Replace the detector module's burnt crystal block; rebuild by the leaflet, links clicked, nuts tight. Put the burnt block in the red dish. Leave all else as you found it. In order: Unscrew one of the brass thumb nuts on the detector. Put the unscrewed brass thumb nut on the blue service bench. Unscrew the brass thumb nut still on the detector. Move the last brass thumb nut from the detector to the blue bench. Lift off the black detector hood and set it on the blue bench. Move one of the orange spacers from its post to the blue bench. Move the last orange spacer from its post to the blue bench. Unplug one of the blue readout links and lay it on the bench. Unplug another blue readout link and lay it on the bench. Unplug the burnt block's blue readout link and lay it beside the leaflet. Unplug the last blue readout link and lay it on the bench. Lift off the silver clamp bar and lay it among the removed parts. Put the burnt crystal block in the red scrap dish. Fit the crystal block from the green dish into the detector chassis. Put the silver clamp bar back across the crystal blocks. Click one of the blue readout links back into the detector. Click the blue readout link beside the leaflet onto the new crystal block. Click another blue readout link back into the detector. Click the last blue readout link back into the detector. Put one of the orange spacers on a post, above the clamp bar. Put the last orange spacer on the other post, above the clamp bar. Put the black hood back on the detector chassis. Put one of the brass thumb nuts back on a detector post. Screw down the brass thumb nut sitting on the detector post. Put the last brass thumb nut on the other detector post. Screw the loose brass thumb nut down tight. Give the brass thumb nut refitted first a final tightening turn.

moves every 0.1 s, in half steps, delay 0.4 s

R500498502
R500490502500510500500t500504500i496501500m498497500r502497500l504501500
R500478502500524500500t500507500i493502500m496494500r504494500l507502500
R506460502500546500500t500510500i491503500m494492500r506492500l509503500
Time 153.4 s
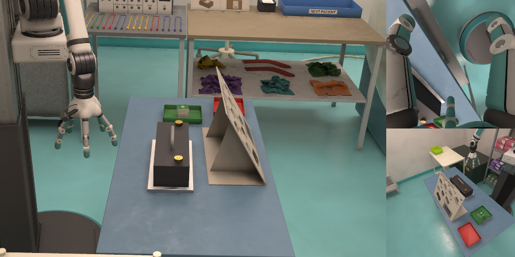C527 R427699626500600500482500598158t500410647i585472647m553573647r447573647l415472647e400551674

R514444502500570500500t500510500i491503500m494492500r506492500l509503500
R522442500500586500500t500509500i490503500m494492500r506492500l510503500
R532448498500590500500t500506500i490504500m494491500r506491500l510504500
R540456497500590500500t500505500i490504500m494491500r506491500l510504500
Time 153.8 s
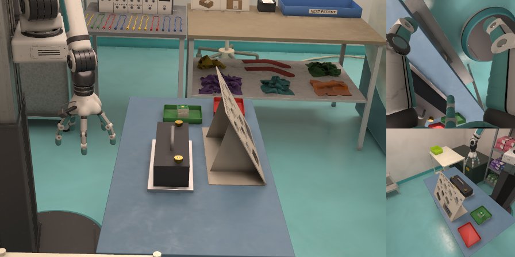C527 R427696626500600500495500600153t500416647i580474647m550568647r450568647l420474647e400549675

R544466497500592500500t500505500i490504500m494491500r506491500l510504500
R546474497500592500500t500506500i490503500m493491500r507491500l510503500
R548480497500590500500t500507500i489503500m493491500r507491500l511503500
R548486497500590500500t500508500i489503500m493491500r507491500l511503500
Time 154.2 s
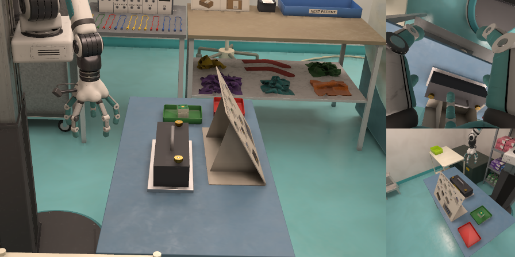C527 R433684625500600500557500582128t500426647i568478647m542558647r458558647l432478647e398545682

R546490497500592500500t500509500i489503500m493491500r507491500l511503500
R548492497500592498500t500509500i489504500m493491500r507491500l511504500
R548494497500592498500t500509500i489504500m493491500r507491500l511504500
R548496499500592498500t500509500i489504500m493490500r507490500l511504500
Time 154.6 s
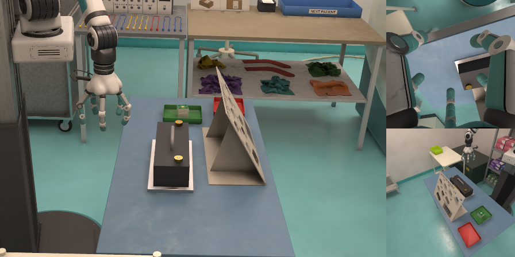C527 R442679624500600499594501534109t500433647i558481647m535549647r465549647l442481647e401544684

R548498499500594500500t500510500i489504500m493490500r507490500l511504500
R548496497500594500500t500510500i488504500m493490500r507490500l512504500
R548498497500596498500t500511500i488504500m493490500r507490500l512504500
R550498497500596498500t500511499i494502499m496495499r504495499l506502499
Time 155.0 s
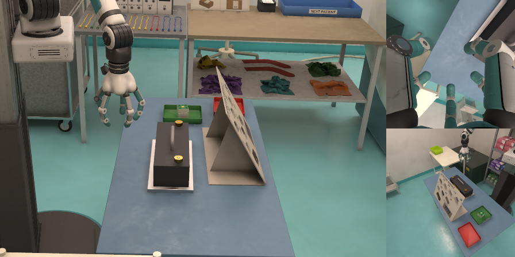C527 R454677623500600500590500456081t500445647i543486647m526537647r474537647l457486647e406547683

R552498497500596500500t500511499i495501499m497496499r503496499l505501499
R552498497500596500500t500511500
R554498497498596498500t500504498i493502497m496494497r504494497l507502497
R556498497498596498500t500517492i473509486m484477486r516477486l527509486
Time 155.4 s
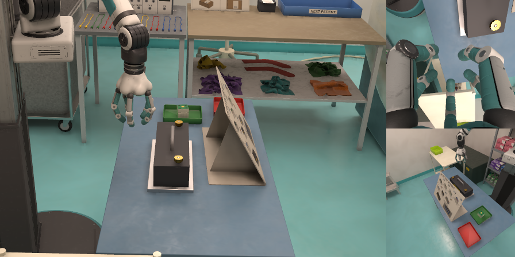C527 R466677623500600500537500407054t500458647i530491647m518525647r482525647l470491647e411551682

R558498497500596500500t500501501i500500501m500500501r500500501l500500501
R560498497500594500500t500499503
R558498497500584498500t500496502i508497504m505507504r495507504l492497504
R550498497500568498500t500500501i507498502m504506502r496506502l493498502
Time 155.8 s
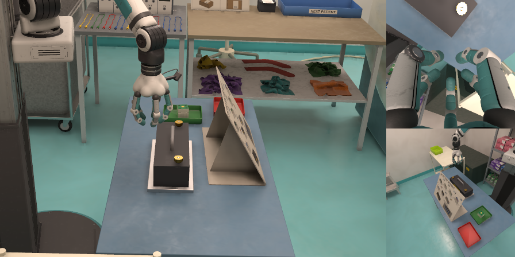C527 R478677622500600500465500406038t500469645i524492645m515521645r485521645l476492645e417556680

R536498499498546498500
R520498500498528500500t500500501
R508496502500514500500
hold
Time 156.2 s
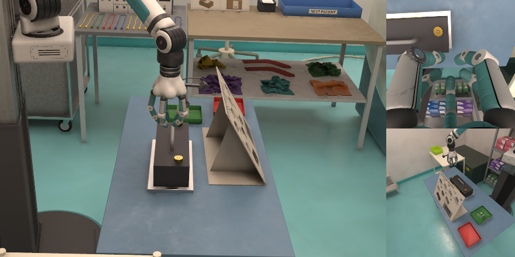C527 R492677621500600501414500448034t500472646i522493645m514519645r486519645l478493645e425563678

hold
hold
hold
hold
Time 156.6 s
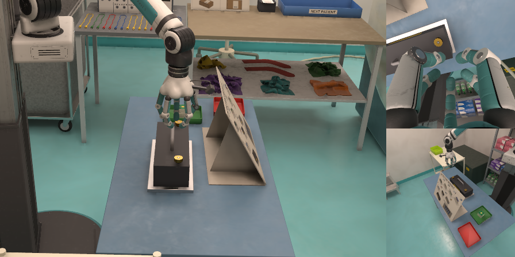C527 R496677620499600500406500466039t500472647i526492646m516522646r484522646l474492646e428566678

R494496502
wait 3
B501501500
B505509500
B510520499
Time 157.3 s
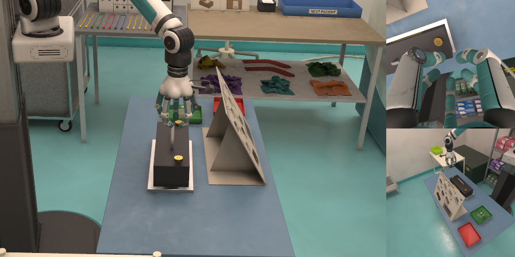C527 R496677620500600500406500465039t500472647i526492646m516522646r484522646l474492646e427566678

B513526499
R500494510 B511522500
B506511500
hold
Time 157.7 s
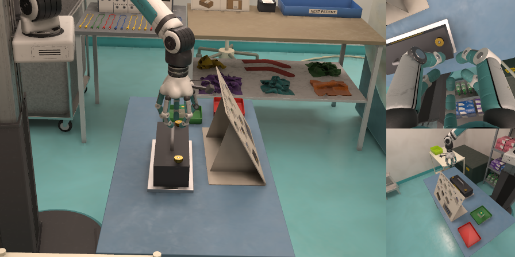C527 R496677622500600501406500465039t500472647i526492646m516522646r484522646l474492646e428566680

hold
hold
hold
hold
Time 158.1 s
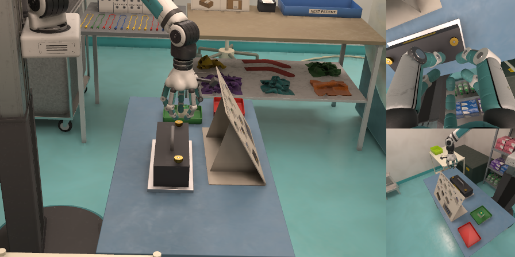C527 R499676633500600500406499465039t500472647i526492646m516522646r484522646l474492646e431566689

hold
hold
hold
R498502502
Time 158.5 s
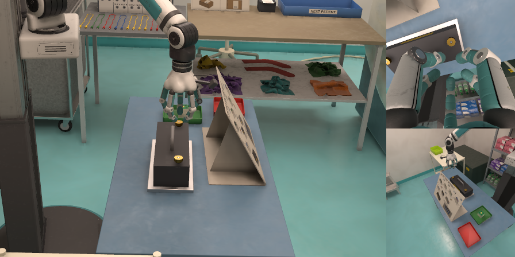C527 R499677630500600500406500466039t500472647i526492646m516522646r484522646l474492646e430566689

R498514502e500518500
R498530502e500534500
R496542502e502542500
R498546502e502544498
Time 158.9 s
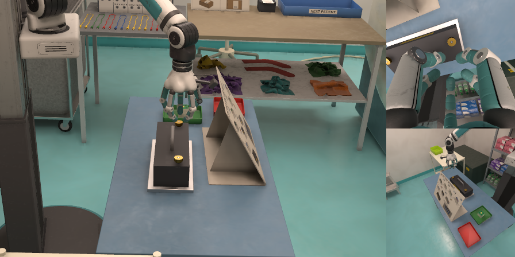C527 R499677631500600500406500466039t500472647i526492646m516522646r484522646l474492646e431566689

R496544502e502544500
R498540502e500542500
R498536502e500540500
R498536502e500540500
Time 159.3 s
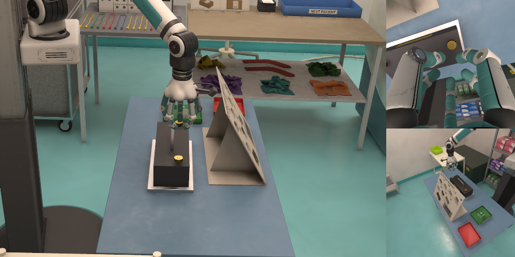C527 R499685631500600500406500466039t500472647i526492646m516522646r484522646l474492646e431572689

R498534502e500538500
R496526502e498534502
Re496520502
hold
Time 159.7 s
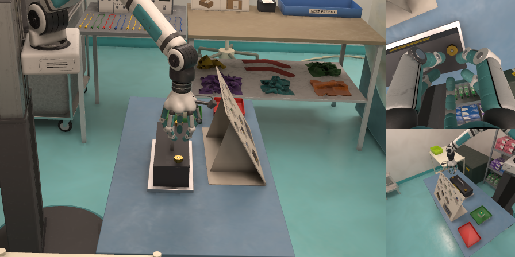C527 R499695631500600500406500466039t500472647i526492646m516522646r484522646l474492646e431581688

hold
hold
hold
R498518500
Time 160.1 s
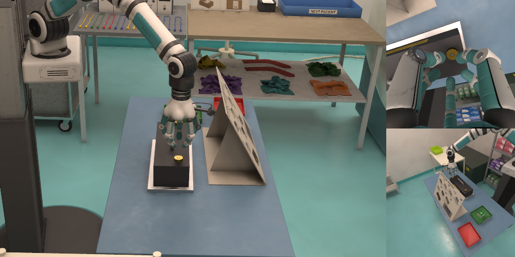C527 R499699631500600500406500466039t500472647i526492646m516522646r484522646l474492646e430588689

R498538496
R498554496
R498556498
R496546500
R496530502
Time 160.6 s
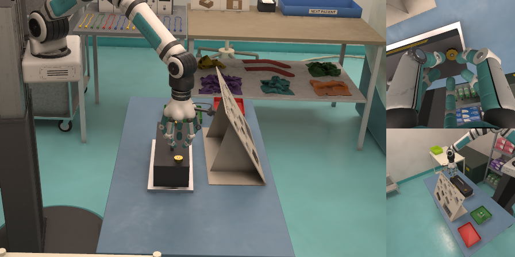C527 R499701631500600500406500466039t500472647i526492646m516522646r484522646l474492646e431589688

R496512502
R498502502
hold
hold
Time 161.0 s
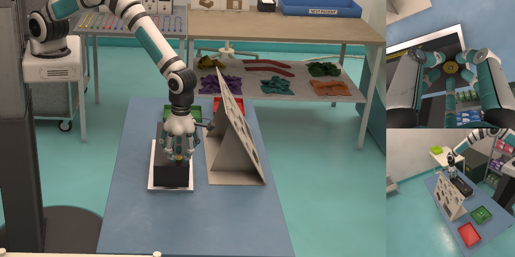C527 R499713630499600500406500466039t500472647i526492646m516522646r484522646l474492646e434595686

Rt500502500i499500500m500499500r500499500l501500500
Rt500505500i496501500m498496500r502496500l504501500
Rt500508500i493502500m496494500r504494500l507502500
Rt500510500i490503500m494492500r506492500l510503500
Rt500510500i489504500m493491500r507491500l511504500
R498498502500494498500t500504498i494502497m496495497r504495497l506502497
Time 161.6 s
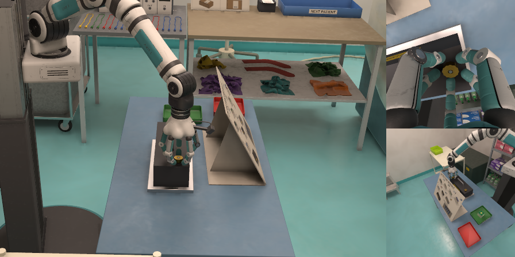C527 R499715630500600500406500466039t500472647i526492646m516522646r484522646l474492646e434596685

R498500502500456498500t500510492i486505490m490487489r510486489l516505489
R498500502500416500500t500518487i477507482m484478480r516478480l525509481
R498498502500400500500t500514492i482505488m488483487r513483487l519508487
R498496502500398500500t500515492i481505488m487482487r515482486l520510486
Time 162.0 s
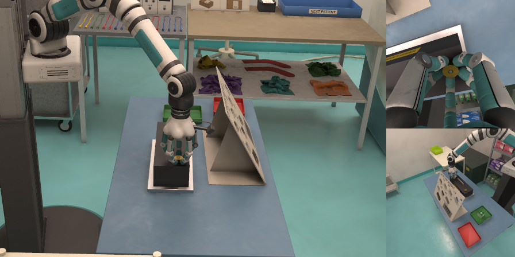C527 R499715630500600500406500466024t500481648i518494647m512517648r488517648l481493648e434596685

R496494500500396498500t500516490i479506486m485481484r517480483l523511484
R498496500500396498500t500518489i478507484m484480483r517479482l524512482
R498496500498396500500
R498494500498396500500i478507485
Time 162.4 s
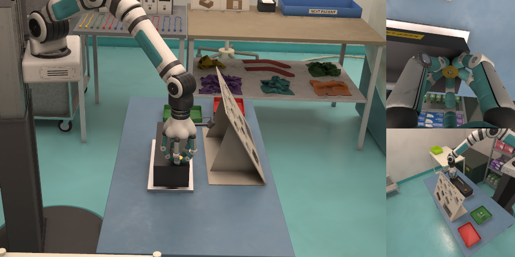C527 R499715630500600500429500430022t500482645i517495645m511515645r488515646l482492646e434596685

R498496500500398500500
R498496498500398500500
R500496498500396498500
R500496500500396498500
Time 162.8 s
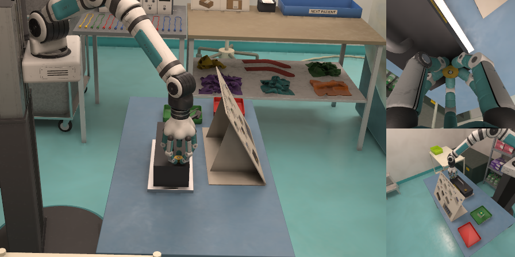C527 R499715630500600500501500400021t500482645i516494645m512515645r488515645l482493645e434596685

R500496500500396500500l523513483
R500496500500396500500
R500496500500398498500
R500496500500398498500
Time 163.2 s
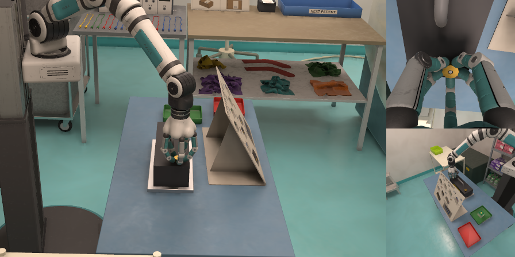C527 R499715630500600500578500438021t500482645i517494645m512515645r488515645l482493645e434596685

R502496500500396500500
R502496500500396500500m482481483r515478483
R502496500500396498500
R500496502500396498500
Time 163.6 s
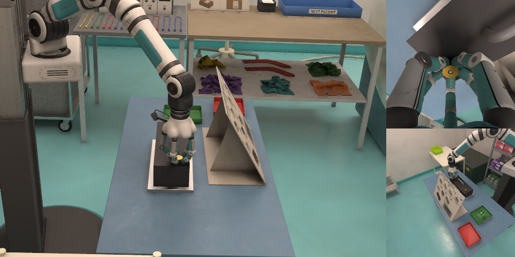C527 R498715630500600500600500503021t500482645i517494645m512515645r489516645l482493645e434596685

R500496502500398500500
R500496502500398500500
R500496502500396498500
R500496502500396498500
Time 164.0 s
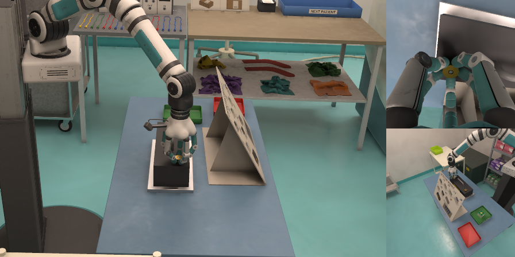C527 R498715630500600501560500580021t500482645i517494645m512515645r489516645l482494645e434596685

R500496502500400500500
R500496502500432500500
R500496504500474498500i479508486
hold
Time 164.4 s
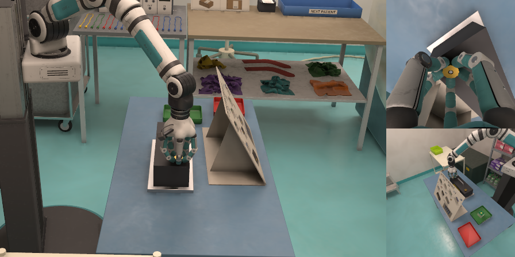C527 R499715630499600500495500600021t500482645i517494645m512515645r489516645l482494645e434596685

hold
Rt500511494i486505492m489487491r509486491l515507491
R498496502500500500500t500502499i497501499m498498499r502497499l503501499
Rt500499500i501500500m500501500r500501500l499500500
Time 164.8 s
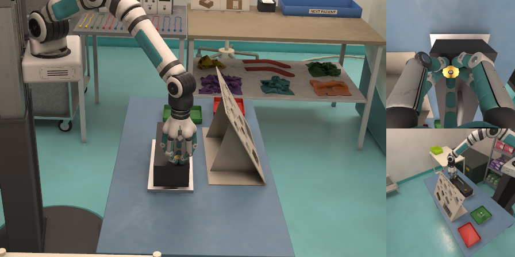C527 R499715630500600500439500579021t500483645i517494645m512515645r489516645l482494645e434596685

R498498504500510500500
R498498504500546500500t500499499i500500499m500500499r500500499l499500499
R498498502500584500500i500500499m500500499r499500499
R498498502500600500500t500497500i502500499m501502500r497502500l497499500
R498498502500602500500t500497500m501503500
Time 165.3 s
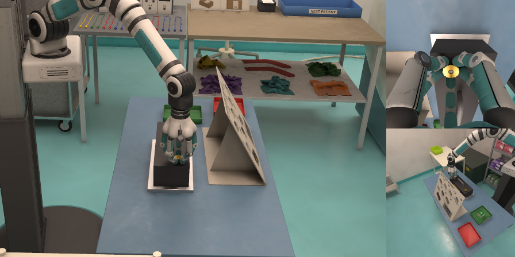C527 R499715630500600500439500579024t500481646i518494646m513517646r488517646l481493646e434596685

R498498502500604500500i502500499m501502500r499501500
R498498502500604500500m501500500
R498498502500602500500i501500500m500499500
R498496502500602500500t500499501i501500502m500500501r500501501l499500501
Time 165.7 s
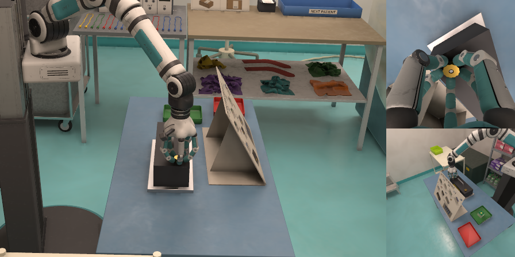C527 R499715630500600500498500600029t500478645i521492645m514518646r487518645l479493645e434596685

R498496502500604500500t500498501i502500502m500501501r499502501l498500501
R498498502500604500500t500498501m501502501
R498498500500604500500
R496498500500602500500t500499500i501500500l499499500
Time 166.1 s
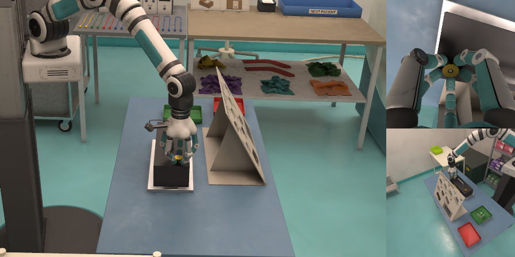C527 R499715630500600500562500578031t500477645i522492644m515519646r486519645l478493646e434596685

R496498502500602500500
R498498502500604500500t500499500
R498496502500604500500
R498496502500602500500
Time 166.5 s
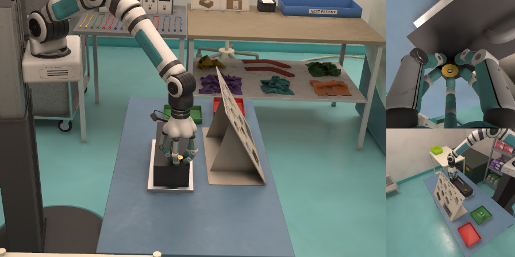C527 R499715630500600500600500500035t500475646i524492646m515520647r485521646l476493646e434596685

R498498502500602500500
R498498502500604500500
R498498502500604500500
R498498502500602500500
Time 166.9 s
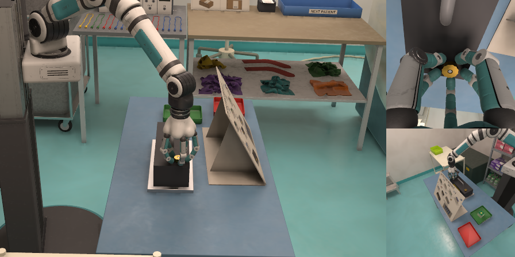C527 R499715630500600500570500428035t500474646i524492646m515521647r485521646l476492646e434596685

R498498502500602500500
R498496500498604500500
R496496502498604500500
R496498502500602498500
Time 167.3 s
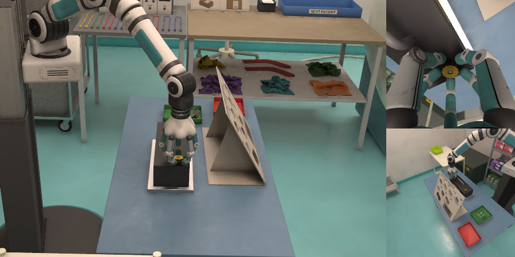C527 R499715630500600500508500400036t500474646i524492646m515521647r485521646l476492646e434596685

R498498502500600498500
R498498502500568500500
R498496502500526500500
hold
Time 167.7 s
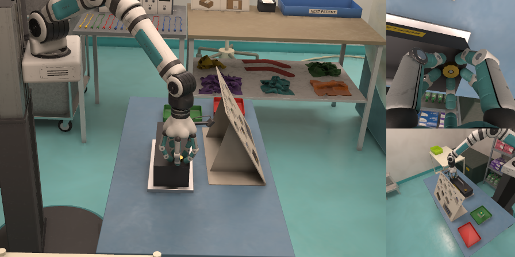C527 R499715630500600500434500425036t500474646i524492646m515521647r485521646l476492646e434596685

hold
Rm499499500r500499500
Rt500504500i496501500m497496500r502497500l504502500
Rt500507500i493502500m495493500r504494500l507503500
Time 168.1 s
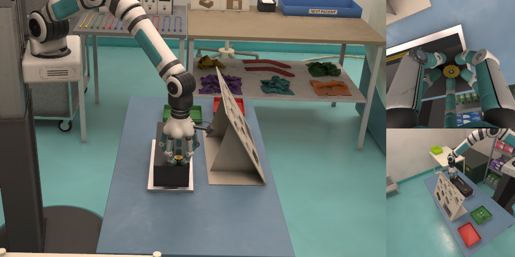C527 R499715630500600500406500466036t500474646i524492646m515521647r485521646l476492646e434596685

Rt500510500i490503500m494492500r506492500l510503500
Rt500510500i491503500m496495499l507502500
R498498502500492500500t500501500i499500500m498498499r501499500l501500500
R498500502500456500500t500507495i488504492m491488492r508489492l511504493
R498502502500416500500t500515490i478507484m485479484r515480484l522507485
R498500502500400500500t500520487i471509479m482473478r519475478l528510479
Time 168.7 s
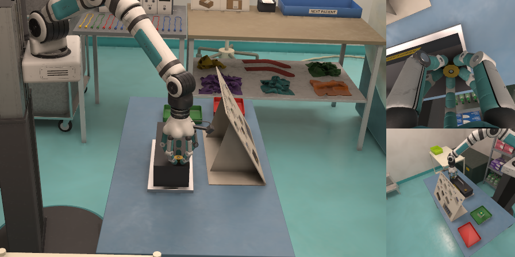C527 R499715630500600500406500466025t500480647i520494647m512517648r488517647l481494647e434595685

R498498502500398500500
R498496502500396500500i473508481r519477480l526511481
R498496502500396498500l526512481
R498496502500396498500
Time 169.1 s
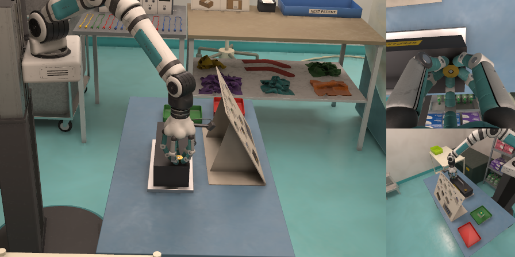C527 R499715630500600500423500437022t500482646i518494646m511516647r488515647l483494646e434596685

R498496502500396500500
R500496502500398500500
R500498502500398500500m484473480l526512481
R500498502500396500500
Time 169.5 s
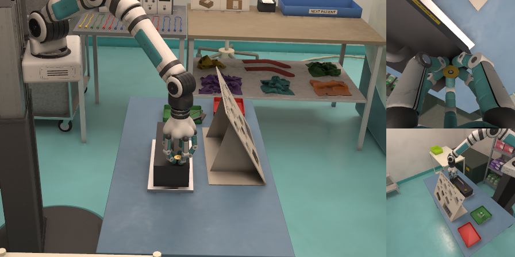C527 R499715630500600500491500400021t500482646i517494646m510516647r488515646l483493646e434596685

R500496502500396500500
R500498502500396500500i474510482m485474480l525513481
R500498502500398500500
R500498502500398500500
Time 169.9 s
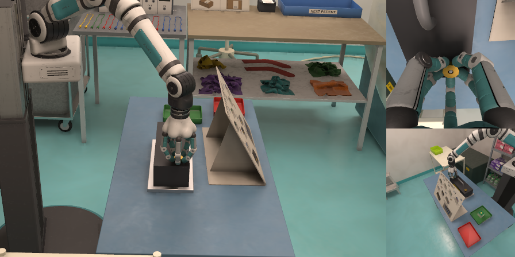C527 R499715630500600500564500424021t500482646i517494646m510516647r489515646l483493646e434596685

R500498504500396500500
R500498504500396500500
R500498504500396500500
R500498504500396500500
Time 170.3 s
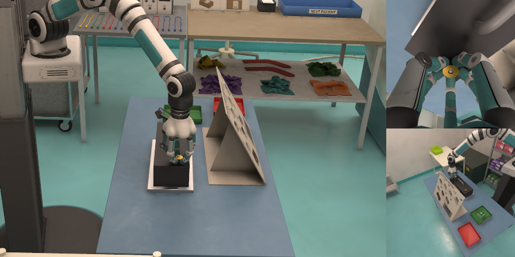C527 R499715630500600500600500493021t500482646i518494646m511515647r489515646l483494646e434596685

R500498504500398500500
R498498504500398500500
R498498504500396500500
R498498504500396500500
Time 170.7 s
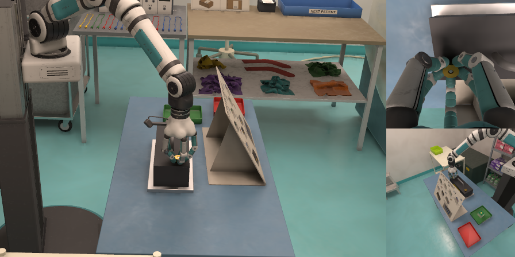C527 R499715630500600500575500566021t500482646i518494646m511515647r489515646l483494646e434596685

R498498504500396500500i473510481m484474480r516476480l525513481
R498498504500400500500
R498498504500432500500
R498498504500474500500
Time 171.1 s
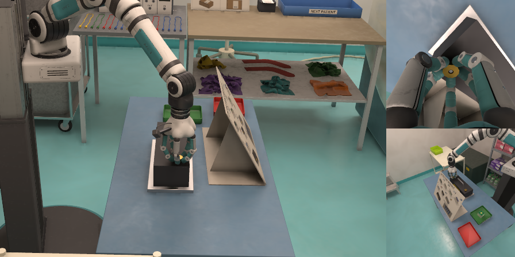C527 R499715630500600500505500600021t500482646i518494646m511515647r489515646l483494646e434596685

hold
Rm482475480r517477481l525511482
Rt500517490i476509485m484479484r515480485l522509486
Rt500507497i489504495m493490495r507491495l510504495
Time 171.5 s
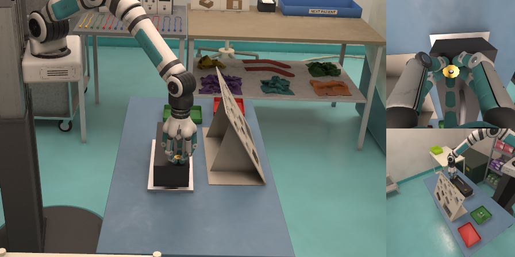C527 R499715630500600499441500581021t500482646i518494646m512514647r489515646l483495646e434596686

R498498502502500500500t500499500i499500500m500499500r500499500l500501500
Ri500500499m500500499r499500500l499500500
R496500502500504498500i500500499m500500499r499500499
R496500502500538498500t500500499i500500499m500500499r500500499l499500499
R498500502500578500500t500498499i501500499m501501499r499501499l498500499
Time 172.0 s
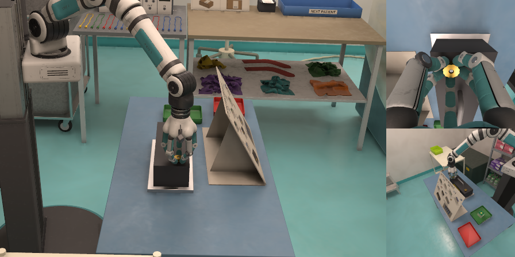C527 R499714630500600499439500579022t500481646i519494647m513515648r489515646l483495646e434595686

R498498502500598500500t500495500i505499500m503505500r497504500l495498500
R498496502500604500500t500494500i505499500m502506499r497504500l494497500
R498496502500604500500t500496501m501504500r498504501l496498501
R498498502500602500500i501500500
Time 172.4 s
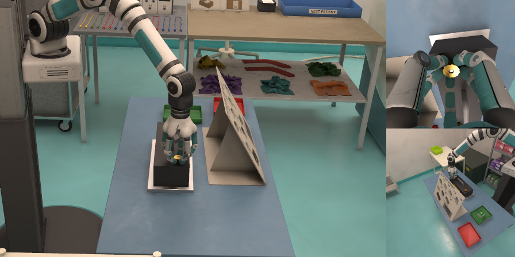C527 R499715630500600500449500586025t500480646i521493647m514516647r487516646l481495646e434596685

R498498502500602500500m499500500
R498498500500604500500m499500500
R496498500500604500500
R496498502500602500500
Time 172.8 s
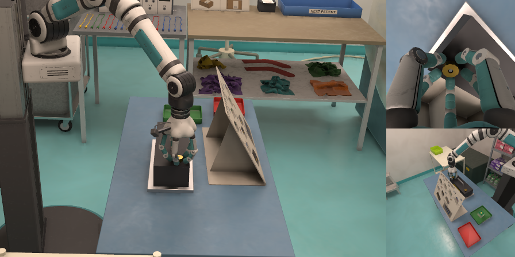C527 R499715630500600500524500597035t500474646i525492646m516521646r485520646l476493646e434596685

R498496502500602500500
R498496502500604500500
R498498502500604500500
R498498502500602500500
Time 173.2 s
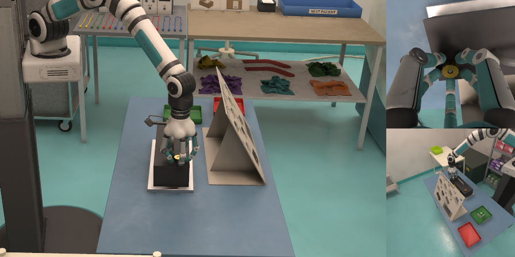C527 R499715630500600500591500542036t500474647i525492646m516521647r485521647l475492647e434596685

R498498500500602500500
R498498500500604500500
R498498502500604500500
R498496502500602500500
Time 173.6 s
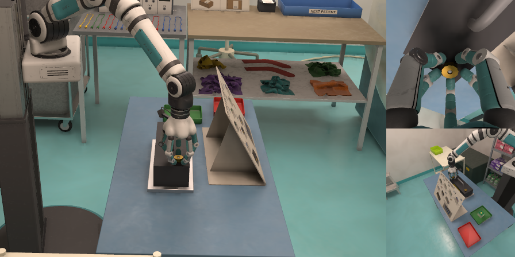C527 R499715630500600500594500465036t500474647i525492646m515521646r485521647l475492647e434596685

R498496502500602500500
R498498502500604500500
R498498502500604500500
R498498502498602500500
